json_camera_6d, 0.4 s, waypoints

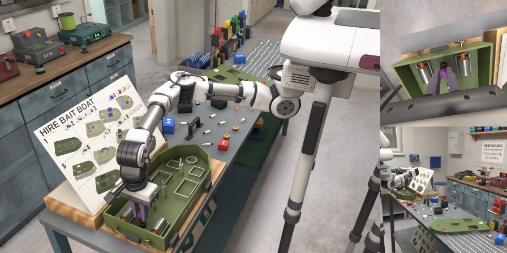R -144 256 925, 2 84 55, -90 -23 38, 17. Base. Camera 790, -2 -84 -55
{"arm": {"position": [-0.144, 0.256, 0.925], "rotation": [-0.444, 0.500, -0.744, -0.896, -0.229, 0.381], "gripper": 0.017}, "base": [0.000, 0.000, 0.000]}

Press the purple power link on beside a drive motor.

{"arm": {"position": [-0.143, 0.268, 0.934], "rotation": [-0.444, 0.500, -0.744, -0.896, -0.229, 0.381], "gripper": 0.000}, "base": [0.000, 0.000, 0.000]}
